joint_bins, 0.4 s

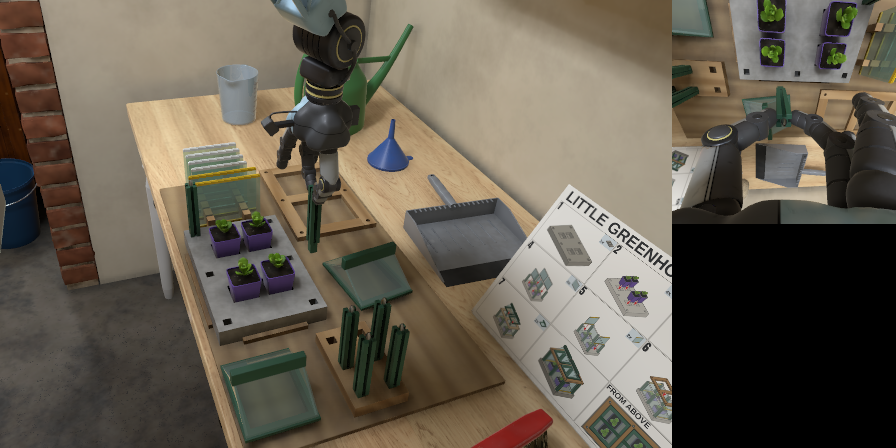R joints 1 34 20 109 -12 39 -66, 664 185 234, 0 7 -100, -2 100 7, 13, tips 0 -20 175, 30 97 176, 0 16 177, -30 98 175. Torso joints 570. Base. Camera 339 -653 787, 33 75 -57, 93 -36 6

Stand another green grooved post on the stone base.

94 131 124 119 130 131 155 0 128 128 128 128 128 128 128 128 128 128 125 129 129 128 128 128
